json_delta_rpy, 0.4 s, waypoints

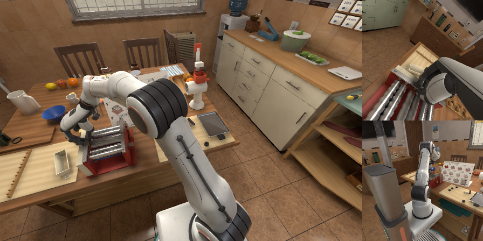R 569 440 144, 0 3 -100, -4 100 3, 11, tips 21 51 177, 34 82 178, 8 82 177, -14 61 80, -31 60 72. Base. Head -18 46. Camera 19 134 725, 66 -21 -72, -30 -95 0

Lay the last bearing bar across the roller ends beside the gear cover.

{"arm": {"position": {"x": 0.3, "y": -0.9, "z": -0.2}, "grip": 0.11, "thumb": {"thumb_x": 0.1, "thumb_y": -2.7, "thumb_z": -0.1}, "index": {"index_x": 0.1, "index_y": 1.8, "index_z": 0.3}, "middle": {"middle_x": 0.1, "middle_y": 2.8, "middle_z": 0.0}, "ring": {"ring_x": -0.5, "ring_y": -0.2, "ring_z": -0.6}, "little": {"little_x": 0.5, "little_y": -0.1, "little_z": 0.0}}, "head": {"pan": 0.1, "tilt": 0.0}}
